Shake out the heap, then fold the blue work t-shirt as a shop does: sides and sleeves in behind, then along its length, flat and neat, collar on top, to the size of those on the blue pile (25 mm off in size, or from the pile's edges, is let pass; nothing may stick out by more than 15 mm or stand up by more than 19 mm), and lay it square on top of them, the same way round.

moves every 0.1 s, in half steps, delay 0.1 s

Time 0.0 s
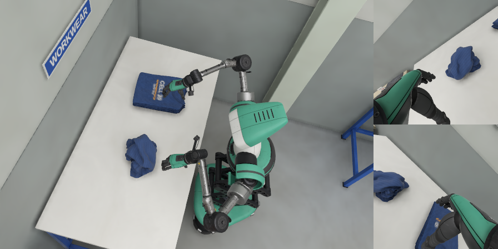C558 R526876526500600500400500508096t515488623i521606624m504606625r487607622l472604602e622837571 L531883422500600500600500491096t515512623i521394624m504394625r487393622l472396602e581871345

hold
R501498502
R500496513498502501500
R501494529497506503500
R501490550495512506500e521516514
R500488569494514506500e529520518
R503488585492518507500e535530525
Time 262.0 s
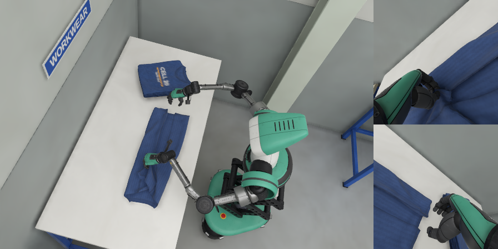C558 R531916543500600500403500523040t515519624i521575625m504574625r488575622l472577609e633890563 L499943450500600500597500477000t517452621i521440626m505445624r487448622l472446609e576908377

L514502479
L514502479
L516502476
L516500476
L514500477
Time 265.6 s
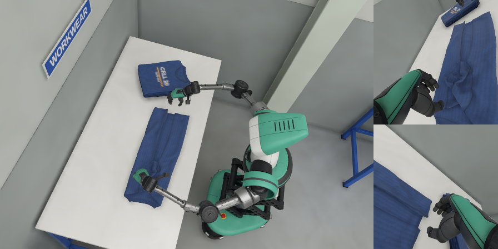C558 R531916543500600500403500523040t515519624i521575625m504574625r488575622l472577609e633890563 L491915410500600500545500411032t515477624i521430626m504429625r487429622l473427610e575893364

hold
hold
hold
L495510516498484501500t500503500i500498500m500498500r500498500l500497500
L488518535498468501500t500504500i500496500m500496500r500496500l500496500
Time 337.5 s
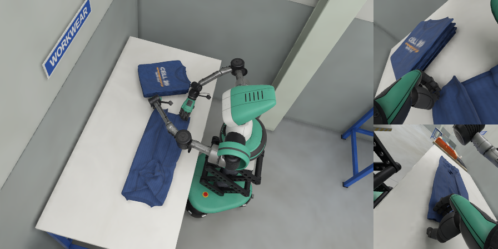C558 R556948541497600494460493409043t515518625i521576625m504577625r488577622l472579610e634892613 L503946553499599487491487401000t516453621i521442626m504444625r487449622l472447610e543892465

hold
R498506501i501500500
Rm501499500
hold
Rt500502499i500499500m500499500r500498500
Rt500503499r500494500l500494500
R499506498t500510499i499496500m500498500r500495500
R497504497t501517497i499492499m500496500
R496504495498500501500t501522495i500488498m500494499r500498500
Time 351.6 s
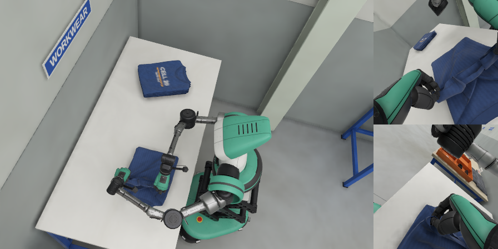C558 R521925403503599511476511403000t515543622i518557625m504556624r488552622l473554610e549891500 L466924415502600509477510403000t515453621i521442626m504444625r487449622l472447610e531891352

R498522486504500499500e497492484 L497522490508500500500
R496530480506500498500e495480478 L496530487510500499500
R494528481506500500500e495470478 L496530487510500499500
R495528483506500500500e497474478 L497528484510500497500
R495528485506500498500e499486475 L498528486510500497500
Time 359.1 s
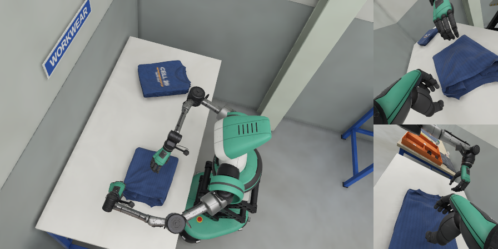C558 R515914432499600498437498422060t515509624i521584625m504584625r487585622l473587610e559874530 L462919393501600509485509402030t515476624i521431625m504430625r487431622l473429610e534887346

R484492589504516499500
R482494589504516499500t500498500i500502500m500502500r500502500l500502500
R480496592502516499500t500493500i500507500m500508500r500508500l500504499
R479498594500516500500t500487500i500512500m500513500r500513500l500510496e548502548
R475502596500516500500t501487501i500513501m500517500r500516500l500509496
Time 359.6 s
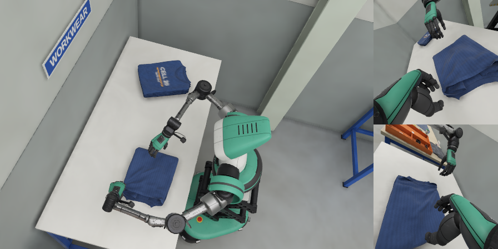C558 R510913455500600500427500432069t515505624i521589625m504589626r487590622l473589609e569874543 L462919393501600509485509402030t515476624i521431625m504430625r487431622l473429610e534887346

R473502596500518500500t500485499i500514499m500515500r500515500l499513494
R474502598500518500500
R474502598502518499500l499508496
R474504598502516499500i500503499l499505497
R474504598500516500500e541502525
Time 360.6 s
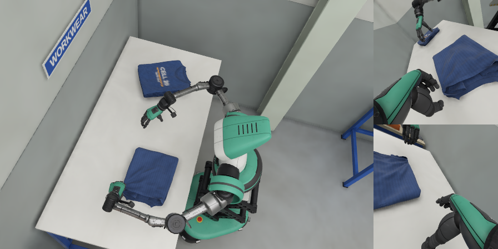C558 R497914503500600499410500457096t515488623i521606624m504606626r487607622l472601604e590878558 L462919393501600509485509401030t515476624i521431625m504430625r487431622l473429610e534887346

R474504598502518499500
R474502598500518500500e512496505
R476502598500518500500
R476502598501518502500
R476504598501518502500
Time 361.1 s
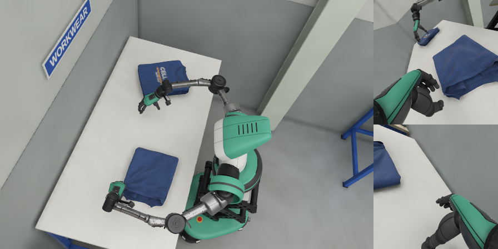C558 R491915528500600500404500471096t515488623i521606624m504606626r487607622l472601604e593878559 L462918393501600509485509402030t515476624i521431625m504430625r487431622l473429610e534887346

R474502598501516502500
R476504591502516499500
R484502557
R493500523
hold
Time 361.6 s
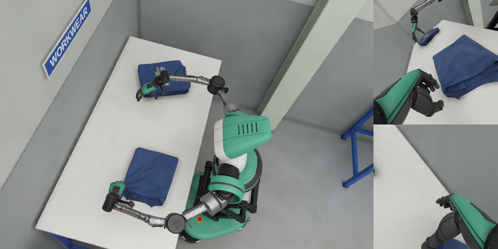C558 R485916548500600500402500482096t515488623i521606624m504606626r487607622l472601604e592879559 L462919393501600509485509401030t515476624i521431625m504430625r487431622l473429610e534887346

hold
hold
hold
hold
R502498499 B500497500
B500490500
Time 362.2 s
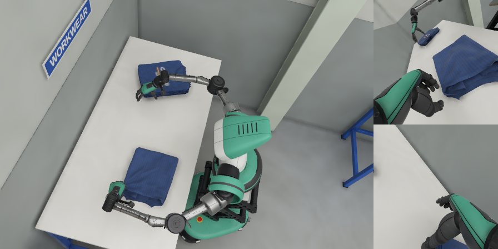C558 R485916548500600500402500482096t515488623i521606624m504606626r487607622l472601604e592879559 L462919393501600509485509401030t515476624i521431625m504430625r487431622l473429610e534887346

B500481500
B499473500
B499466500
B499459501
B500452501
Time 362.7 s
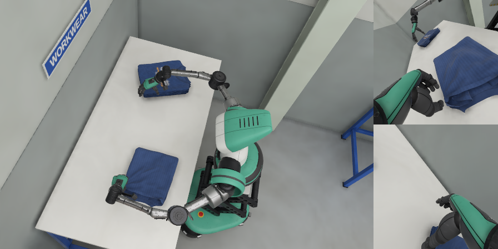C558 R488916559500600500402500482096t515488623i521606624m504606626r487607622l472601604e594879569 L465919404501600509485509402030t515476624i521431625m504430625r487431622l473429610e536887356

B499446501
B499441500
B499436500
B499433500
B498430500
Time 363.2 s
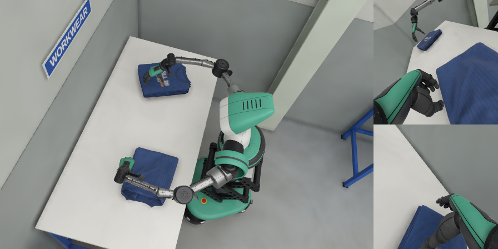C558 R495916587500600500402500482096t515488623i521606624m504606626r487607622l472601604e601879595 L472919432501600509485509401030t515476624i521431625m504430625r487431622l473429610e543887382

B498429500
B499428501
B499429501
B499430500
B499432500
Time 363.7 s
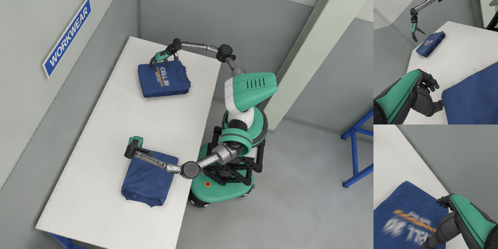C558 R503916621500600500402500482096t515488623i521606624m504606626r487607622l472601604e609879629 L480919466501600509486509401030t515476624i521431625m504430625r487431622l473429610e551887416

B499435500
B499439501
B499445500
B499451501
B499457500
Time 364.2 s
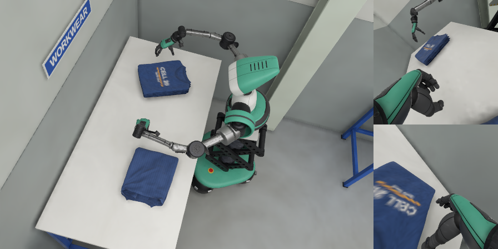C558 R511916651500600500402500482096t515488623i521606624m504606626r487607622l472601604e616879660 L488918496501600508486509401030t515476624i521431625m504430625r487431622l473429610e559887447

B499463500
B499471500
B500479500
B500487500
hold
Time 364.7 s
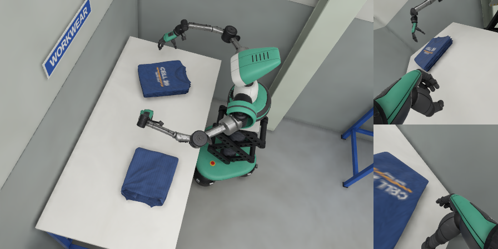C558 R514916666500600500402500482096t515488623i521606624m504606626r487607622l472601604e620879676 L491918511501600508486508401030t515476624i521431625m504430625r487431622l473429610e563887463

hold
hold
hold
hold
R504520501
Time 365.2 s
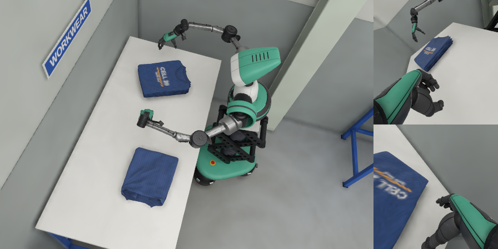C558 R514916666500600500402500482096t515488623i521606624m504606626r487607622l472601604e621879678 L491919511501600509486509401030t515476624i521431625m504430625r487431622l473429610e564887464

R507538496
R509552495
R509550495
R510550497
R507548496498502501500
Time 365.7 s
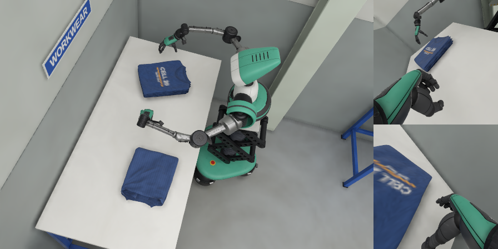C558 R516926665500600500402500481096t515488623i521606624m504606626r487607622l472601604e623882678 L491919511501600509486509401030t515476624i521431625m504430625r487431622l473429610e564887464

R506548494
R505546490
R503546491
R503544491
R503540489
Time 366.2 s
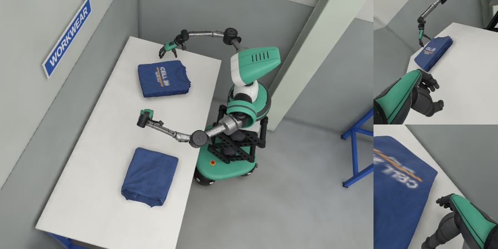C558 R517938663500600499402500482096t515488623i521606624m504606626r487607622l472601604e624886679 L491919511501600509486509401030t515476624i521431625m504430625r487431622l473429610e564887464

R504534486
R503524484e500500500
R505514482
R505506482
R506502479
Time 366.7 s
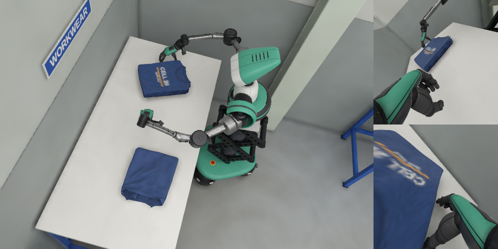C558 R518945659500600499402500482096t515488623i521606624m504606626r487607622l472601604e624887679 L491919511501600509486509401030t515476624i521431625m504430625r487431622l473429610e564887464

R506500479502502499500
R506498477502504499500t501500500
R504498478500506500500t502500500
R503498476
R504500478500506500500
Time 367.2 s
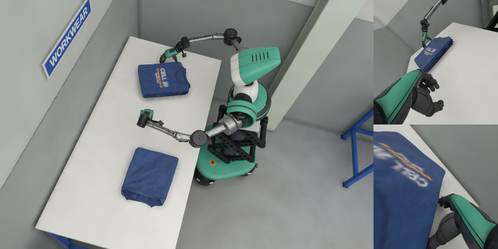C558 R519945654500600500401500485096t513487622i521606624m504606626r487607622l472601604e625887679 L491919511501600509486509401030t515476624i521431625m504430625r487431622l473429610e564887464

R506500477500506500500t503501501
R506498477500506500500
R504498478500506500500t504502501
R504500478500506500500
R504500478500506500500t504502501
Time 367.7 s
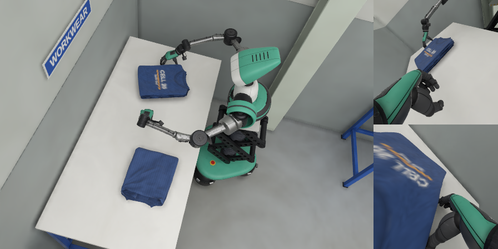C558 R520945649500600500401500490096t515487623i521606624m504606626r487607622l472601604e625887679 L491919511501600509486509401030t515476624i521431625m504430625r487431622l473429610e564887464

R506500477500506500500t503502501
R503500476500506500500
R505500475500506500500
R504500478500506500500t502502501
R506500477
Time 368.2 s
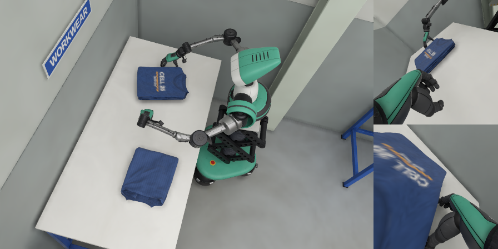C558 R521945644500600500400500494096t516487623i521606624m504606626r487607622l472601604e624887679 L491919511501600509486509401030t515476624i521431625m504430625r487431622l473429610e564887464

R504500478500504500500
R503500476500506500500i501499501
R504500478500506500500
R503500484
hold
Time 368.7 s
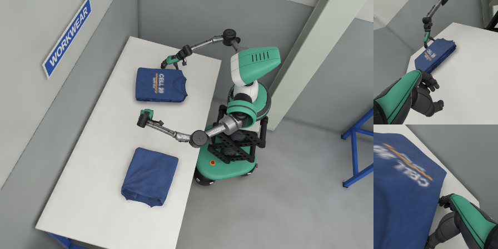C558 R522945638500600500400500499096t516488623i521606624m504606626r487607622l472601604e623888678 L491919511501600509486509401030t515476624i521431625m504430625r487431622l473429610e564887464

hold
Rt501501500
hold
R501500496500502500500t500501500
R501500489500504500500
R501500483500504500500e491494497
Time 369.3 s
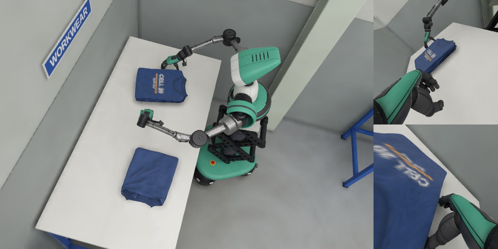C558 R522945638499600500400499499096t516489623i521606624m504606626r487607622l472601604e623888678 L491919511501600509486509401030t515476624i521431625m504430625r487431622l473429610e564887464

R502500480500504500500t501500500i501498501
R502500479500504500500
R502500479499506498500i501498500
R502500480499506498500
R502500480t502501500
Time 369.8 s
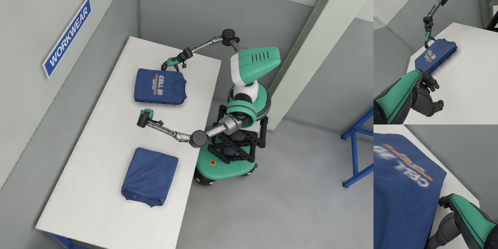C558 R523945634499600500400499503096t515488623i521605624m504606626r487607622l472601604e621887677 L491919511501600509486509401030t515476624i521431625m504430625r487431622l473429610e564887464

R502502480502504499500t502502500i502502499
R504502480502506499500
R504502478499506498500t502503500i502504498
R502502479499504498500t502504501i501505498
R502502480499504498500i501505498
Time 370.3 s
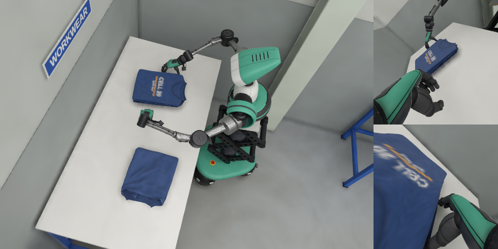C558 R523944629499600500400499508096t515490622i521602625m504606626r487607622l472601604e618888676 L491919511501600509486509401030t515476624i521431625m504430625r487431622l473429610e564887464

R502502480500506500500i501506498
R502502480
R502502479500504500500i501505498
R502502480499506498500
R502502480499506498500i500501499
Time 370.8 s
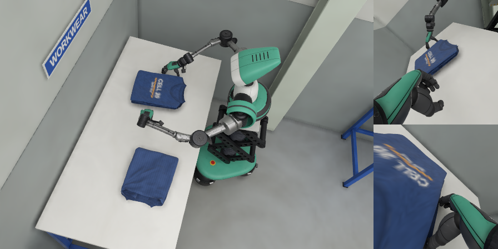C558 R524944624499600500401499512096t515492623i522608623m503607625r487607622l472602604e616888675 L491919511501600509486509401030t515476624i521431625m504430625r487431622l473429610e564887464

R501502483
R501502489502502499500
Ri500502499
hold
Rm502499499
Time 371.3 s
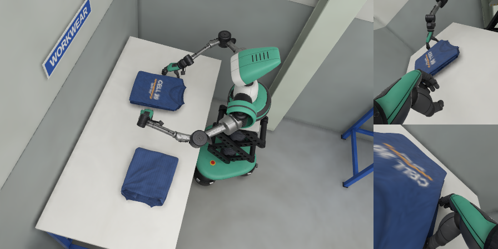C558 R524944621499600500401499515096t516492623i522606624m503607625r487607622l472602604e614889674 L491919511501600509486509401030t515476624i521431625m504430625r487431622l473429610e564887464

Ri499502499
Rm502499500
hold
hold
Ri500503499
hold
hold
Ri500501500m502498501
Ri500498501
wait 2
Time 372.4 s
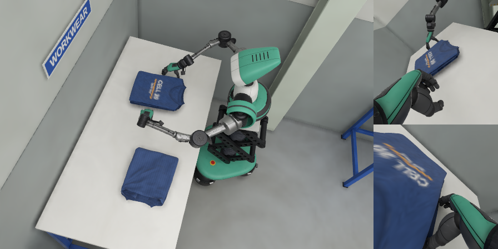C558 R524944622499600500401499515096t516492623i521607624m504607625r487607622l472602603e614889674 L492919511501600509486509401030t515476624i521431625m504430625r487431622l473429610e564887464

hold
hold
Rm501498500
hold
Rl500502499
hold
Rm501498501
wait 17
Rm500498500
hold
Lt500501500i500499500m500499500r500499500l500499500
Rt502501500 L502500506500490500500t500506500i500493500m500494500r500493500l500493500
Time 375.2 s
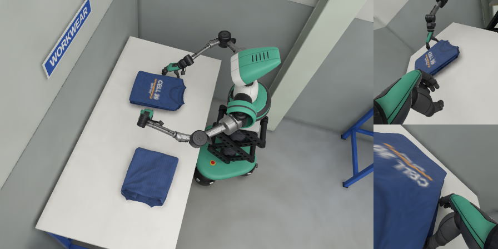C558 R524944621499600500401499515096t516492623i521606624m504606625r487607622l472604602e614889674 L491919511501600509486509401030t515476624i521431625m504430625r487431622l473428610e564887464

L502502514498476501500t500512500i500488500m500488500r500488500l500490500
Rm501499501 L505504522497466499500t500516500i500484500m500485500r500487500l500484499
L503504524499462498500t500518500i500483500m500483500r500485500l500484498
L504506526500460500500t500518500i500484500m500483500r500484500l500485496
L503506524500460500500t500517500i500483500m500482500r500484500l500487495
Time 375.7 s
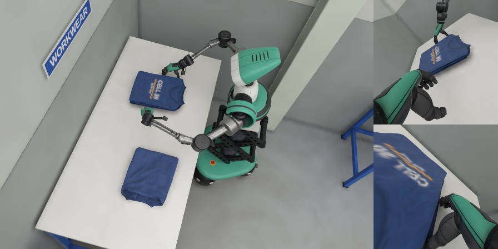C558 R524944621499600500401499515096t516492623i521606624m504606625r487607622l472604602e614889674 L492920515501600508509508401069t515495625i521411626m504411626r487413622l472408608e567889459

L506506525498462501500t500514499i500487499m500485500r500486500
L505506524497462499500l500493497
L503504524497462499500i500497499r500493500l499495497
Rm502499500 L503504524499460498500e516490483
R500502500 L504506526500460500500
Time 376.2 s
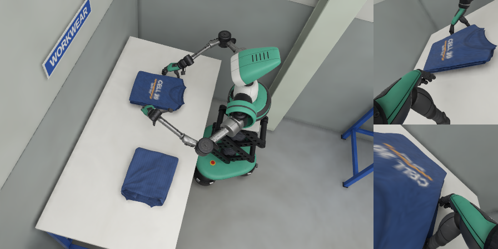C558 R524944621499600500401499515096t516492623i521606624m504606626r487607622l472604602e614889674 L493921521499600505542505409096t515512623i521395624m504394626r487394622l472397603e572889453

R499502503 L503506524500462500500
R494502506497498499500 L504506526497462499500l501501501
R491500511494498500500 L503504524497462499500
R488500516492498500500t500499500 L504504526497462499500l501500500
R486498521492500500500t498497500m500501500 L504506526499462498500l500499500
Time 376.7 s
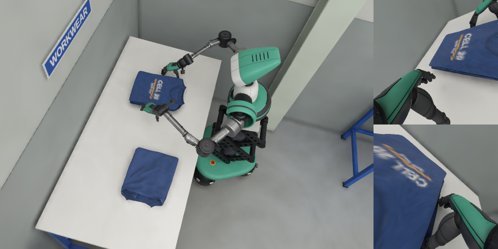C558 R523944623499600498401500514096t517493623i521605624m505605625r487607622l472604602e614889674 L494923527499600503570503428096t515512623i521394624m504394626r487393622l472397603e574887452

R484498522492498500500t498496500m499501500 L504504526499460498500
R484498522492498500500 L506506525499460498500
R486498521492498500500t499498500 L504506526498462501500
R486496521492500502500 L504506526498462501500e481492520
R485496519492500502500 L504504526497462499500
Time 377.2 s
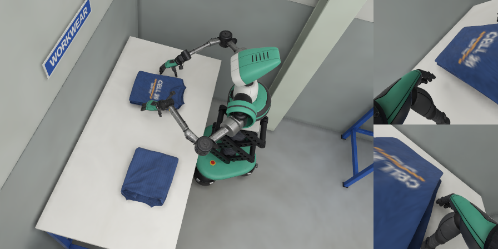C558 R519944628499600491401500513096t515488623i521605624m505606626r487607622l472604602e616889675 L495924533499600502590502456096t515512623i521394624m504394626r487393622l472396602e571887454

R484498517492498502500 L503504524499460498500
R483502514494498500500e497496499 L503508524499460498500
R484504509 L503516524497462499500
R482504503 L503524524497472499500
R482506502 L505538524
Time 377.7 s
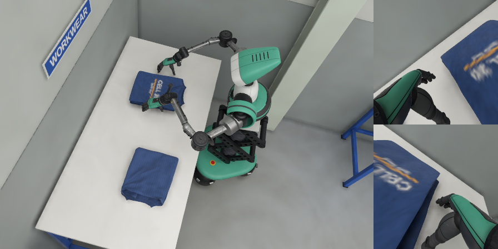C558 R515944631499599486401500512096t515488623i521605624m505606626r487607622l472604602e616889675 L496927539500600500599500488096t515512623i521394624m504394626r487393622l472396602e566887461

R481506500 L505548522500496500500
R481506500 L504554520
R483506499 L504554520
R484506497 L504550520
R488504495 L504540520
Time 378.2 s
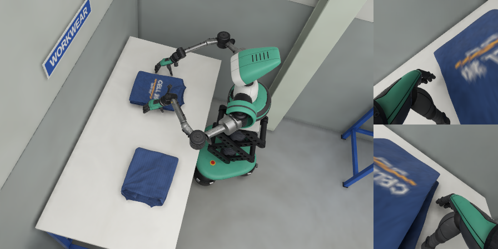C558 R510946631499599486401501512096t515488623i521605624m504606626r487607622l472604602e612890673 L497939545500600500600500491096t515512623i521394624m504394626r487393622l472396602e563891466

R493502490 L503528516
R496500489 L503516516
R498500486 L503506516
R499500490
R500500494 L502500506
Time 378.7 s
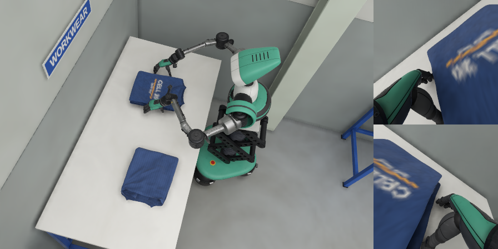C558 R509947628499599486401500512096t514488623i521605624m505606626r487607622l472604602e610890671 L497945549500600500600500491096t514512623i521394624m504394626r487393622l472396602e562895469

Rt501500500
hold
Rt502500500i501501500
hold
Rt503500500 Lt502500500
Ri502501500
hold
Ri502500500
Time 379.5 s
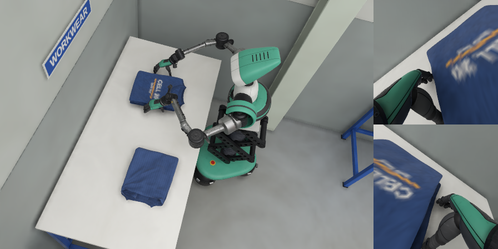C558 R509947628499599486401500512096t514488623i520606624m504606626r487607622l472604602e610891671 L497945549500600500600500491096t515512623i521394624m504394626r487393622l472396602e562895469

hold
Rt503500501
hold
hold
Rt503501500
Rt503501500i501502499
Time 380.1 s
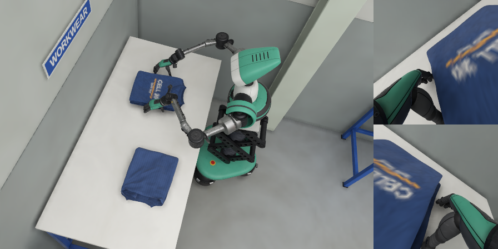C558 R509947628498599486401500512096t515487623i521605625m504606626r487607622l472604602e610891671 L497945549500600500600500491096t515512623i521394624m504394626r487393622l472396602e562895469

hold
Lt501499500
Ri502503499
Rt503502501 Lt501499500
Rt503503501 Lt501499500
Ri501503499 Lt501498500
Rt503504501 Lt501497501
Rt503504500
Lt501499500
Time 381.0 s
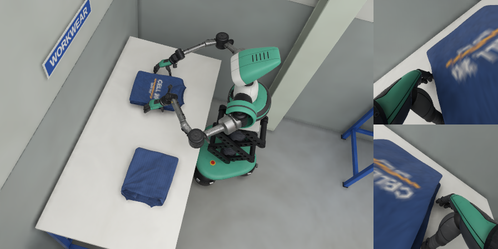C558 R509947628499599486401500512096t515488623i522607624m505606626r487607622l472604602e610890671 L497945549500600500600500491096t516509623i521394624m504394626r487393622l472396602e562895469

Lt501499500i500501500
Rt505502501
Rt504501501i500499500 Lt500499500i500502500
Li500503501
Rt504501500 Li500505502
Li500506502
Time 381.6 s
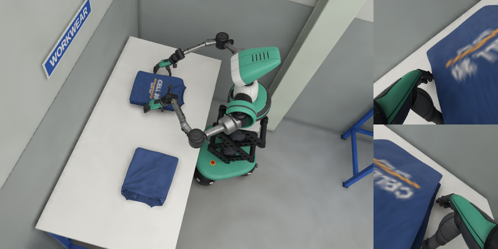C558 R509947628499599486401500512096t515491623i522607624m505606626r487607622l472604602e610890671 L497945549500600500600500491096t515508623i521396624m504394626r487393622l472396602e562895469

Ri500499501 Li500505501
hold
R501500496 Lt501500500i500502500
R500502492 L501500502i500501500
R499502490
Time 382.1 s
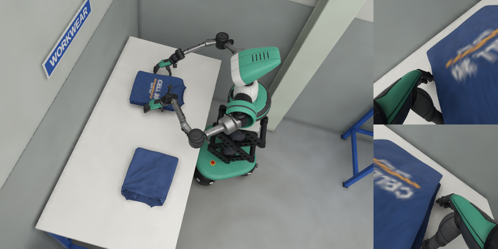C558 R509947628499599486401500512096t515491623i521607624m505606626r487607622l472604602e610890671 L497945549500600500600500491095t515507623i520402626m504394626r487393622l472396602e562895469

R498502488i500498501 Li501501501
R500502487t505501501 L501500502i501502501
R500504487
R501504489t506501500 L503500501i501503501
R503504489t506501500 L506500500i501503501e499492498
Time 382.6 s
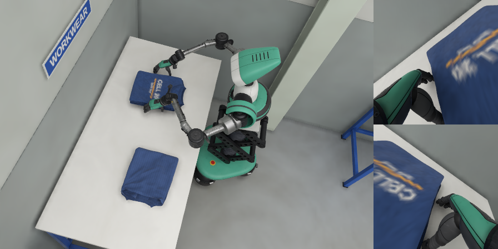C558 R508947626498599486401500512096t515490623i520605624m504606626r487607622l472604602e609891670 L497945550500600500600500491095t515508623i520402626m504394626r487393622l472396602e562895470

R503504489500502500500 L508500498499498498500
R505504488 L508498498i501501500
R505504490i501500500 L508500498t500502501
R503504491 L508500500500500500500t500503500i501499499
R504504492499502498500i501500500 L508500500t500504499i501500500
